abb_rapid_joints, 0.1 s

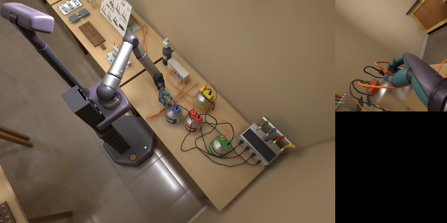R joints -26 76 -29 102 -44 72 -113, 384 -224 1018, 26 -97 -1, -97 -26 2, 11, tips 22 36 124, 25 63 126, 8 62 125, -10 43 56, -22 41 51. Torso joints 813. Base. Camera 5 -672 2332, 22 29 -93, 78 -63 -1
MoveAbsJ [-26.4,76.1,-28.9,102.0,-44.5,71.9,-113.5], vmax, fine, tool0;
g_MoveTo 11.1;
Set_thumb [22.4,36.1,124.4];
Set_index [24.9,62.7,125.8];
Set_middle [8.0,61.8,125.3];
Set_ring [-9.8,43.1,55.8];
Set_little [-21.7,41.5,50.8];
Set_torso [813.2];
Set_base [0.0,0.0,0.0];

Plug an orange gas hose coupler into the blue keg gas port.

MoveAbsJ [-26.6,74.9,-29.2,102.9,-44.7,71.5,-113.7], vmax, fine, tool0;
g_MoveTo 17.7;
Set_thumb [20.8,30.5,124.4];
Set_index [24.9,66.6,125.8];
Set_middle [7.5,65.7,125.2];
Set_ring [-10.0,42.5,56.0];
Set_little [-21.0,40.7,51.6];
Set_base [0.0,-0.2,0.0];
